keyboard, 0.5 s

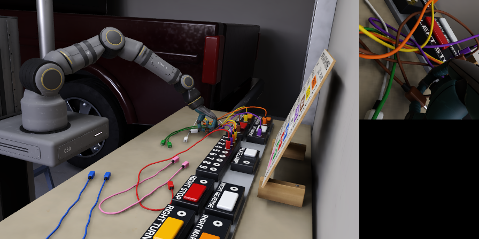R 134 419 1203, -2 100 -7, 99 1 -11, 3, tips 14 28 91, 16 49 92, 5 38 53. Base. Camera 432, 2 29 96, 100 -6 0

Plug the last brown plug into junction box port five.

> a13 f11 s68 k1 x3
